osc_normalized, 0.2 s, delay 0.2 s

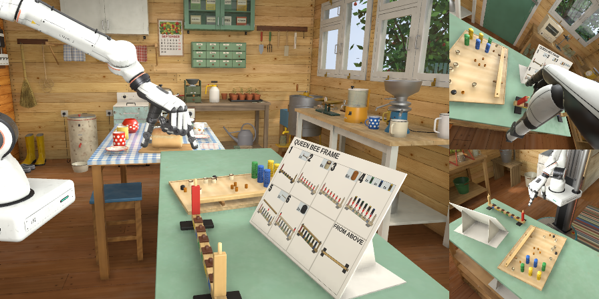R 505 191 241, 0 1 -100, 100 0 0, 97, tips 21 -16 175, 22 143 178, 9 62 105, -14 57 94, -30 55 85. Base. Camera 776 -912 486, -9 97 -23, 100 9 1

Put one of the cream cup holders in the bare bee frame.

[0.001, 0.004, -0.001, 0.000, 0.000, 0.000, -0.43, 0.000, 0.000, 0.000, 0.000, 0.000, 0.000, 0.000, 0.000, 0.000, 0.000, 0.000, 0.000, 0.000, 0.000, 0.000, 0.199, 0.299, 0.109]
